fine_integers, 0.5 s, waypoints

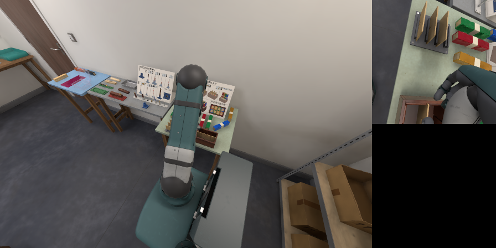R 151 -438 122, -49 21 -84, 70 -48 -53, 21, tips 16 19 107, 17 68 108, 6 43 74. Base. Head -64 50. Camera -26 104 855, 28 -58 -77, -90 -44 0
15072,-43846,12176,-23355,-12669,4735,2138,1649,1913,10709,1712,6751,10797,632,4350,7409,0,0,0,-11172,8744

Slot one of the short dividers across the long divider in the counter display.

22408,-42837,12815,-17475,-20728,7439,172,1721,3484,10656,1839,5726,10801,630,4351,7420,0,-1,1,-11168,8744
